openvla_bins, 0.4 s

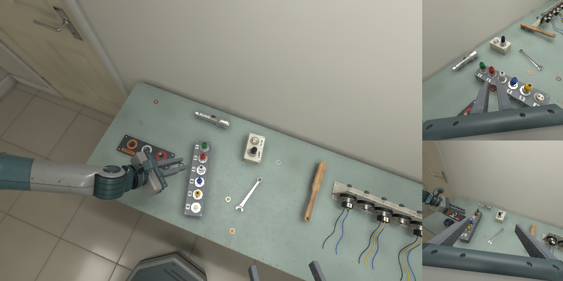R 155 274 426, -10 -63 77, 99 3 15, 128. L -107 85 723, 57 -8 82, 52 81 -28, 19. Base. Camera 1656, 5 -35 -93

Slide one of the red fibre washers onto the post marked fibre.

128 128 128 128 128 128 255 79 106 171 129 121 113 35 128 128 128
